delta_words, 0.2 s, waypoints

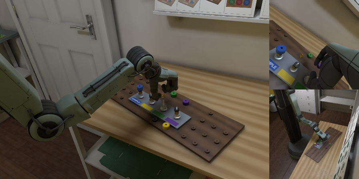R 46 587 786, 1 100 0, 68 -1 73, 11, tips 23 35 128, 24 77 130, 8 52 88, -13 48 78. Base. Camera 1473, -7 57 82, 99 12 0

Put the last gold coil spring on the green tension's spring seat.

R right 2 away 26 ccw 16 tipleft 1 open 1t500499501i500501501m500500502r500500502 B500500500
